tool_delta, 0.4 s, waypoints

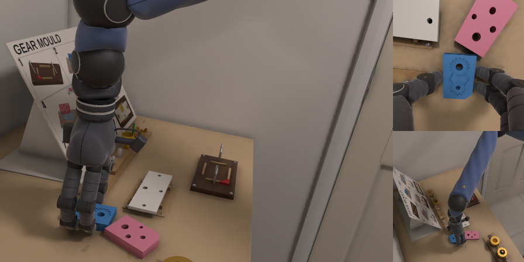R -128 399 548, 0 100 0, -10 0 -100, 56, tips 0 -40 177, 15 38 178, -15 39 178. Base. Camera 1243, 6 38 92, 99 -16 0

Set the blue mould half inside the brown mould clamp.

R500500499500500500479t500515496i500489498m500488498 B500500500
